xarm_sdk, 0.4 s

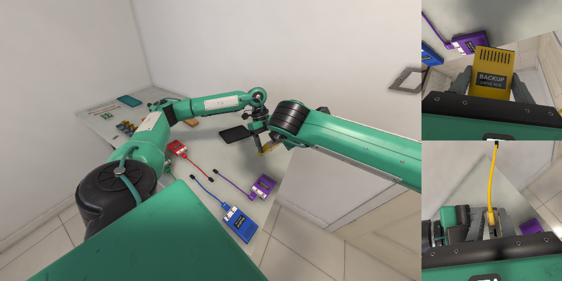R 575 184 243, 68 14 -72, -22 -89 -39, 28. L 576 222 167, -6 -56 -83, 95 -30 13, 70. Camera 112 65 576, 50 56 -66, 75 -67 0
right.set_servo_cartesian([575.2, 183.6, 243.4, -151.6, -35.5, -31.5])
right.set_gripper_position(216)
left.set_servo_cartesian([575.6, 221.9, 166.8, 171.1, 33.3, 67.5])
left.set_gripper_position(538)

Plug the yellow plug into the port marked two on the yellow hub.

right.set_servo_cartesian([563.9, 181.3, 255.0, -151.5, -35.6, -31.6])
left.set_servo_cartesian([575.4, 221.7, 167.7, 171.0, 33.4, 67.4])
left.set_gripper_position(461)
